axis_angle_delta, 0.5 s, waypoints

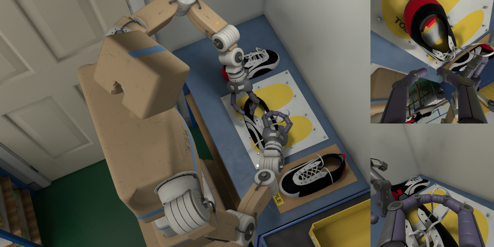R 466 37 129, 55 81 -19, 77 -59 -25, 0, tips 0 -7 131, 0 5 131. L 363 91 123, 0 -55 -83, 79 -52 34, 20, tips 0 18 146, 0 -18 146. Base. Camera 51 -580 1660, 5 43 -90, 92 -37 -12

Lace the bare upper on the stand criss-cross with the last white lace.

right position: -0.4 0.2 -0.5; rotation: 0.16 -0.16 -0.97 0.7; gripper: 0.1; thumb: 0.0 0.3 -0.2; index: 0.0 -0.5 -0.3
left position: 0.0 0.0 0.0; rotation: -0.80 0.59 0.09 0.1; gripper: 2.0; index: 0.0 0.0 0.0
base: 0.0 0.0 0.0
